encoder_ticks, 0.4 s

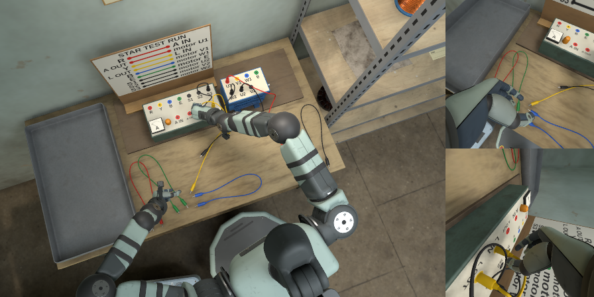R joints 111 3 18 83 -1 24 -82, 669 -104 956, 61 -34 -71, 49 87 0, 11, tips 13 23 104, 13 56 105, 5 36 62, -9 34 55. L joints 133 44 31 128 31 2 44, 428 150 1010, -7 -75 -65, -56 -51 65, 18, tips 12 -18 104, 13 -61 105, 6 -36 62, -8 -34 55. Torso joints 813. Base. Camera 206 81 2268, 20 -13 -97, -54 -84 0
3307,2082,2252,2989,2037,2319,1119,11,13,23,104,13,56,105,5,36,62,-9,34,55,3567,2554,2398,3505,2398,2069,2546,18,12,-18,104,13,-61,105,6,-36,62,-8,-34,55,813,0,0,2048

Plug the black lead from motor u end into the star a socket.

3311,2081,2254,2993,2040,2319,1122,10,13,23,104,13,55,105,5,37,62,-9,34,55,3566,2554,2398,3505,2398,2070,2546,18,12,-18,104,13,-61,105,6,-36,62,-8,-33,55,813,0,0,2048
